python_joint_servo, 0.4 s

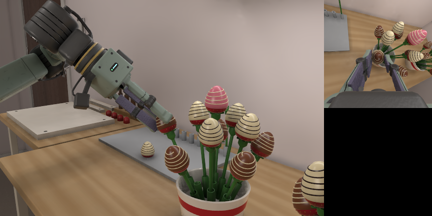R joints -24 106 61 131 106 88 73, 588 -329 201, 61 -43 -67, -19 -89 40, 31. Torso joints 612. Base. Camera 241 -784 358, 60 76 -24, 78 -62 -1
arm.servo_j([-0.421, 1.847, 1.071, 2.279, 1.846, 1.533, 1.268])
arm.gripper.move(0.031)
torso.move(0.612)
base.move(0.000, 0.000, 0.000)

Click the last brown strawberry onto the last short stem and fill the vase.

arm.servo_j([-0.397, 1.831, 1.145, 2.288, 1.910, 1.505, 1.236])
arm.gripper.move(0.027)
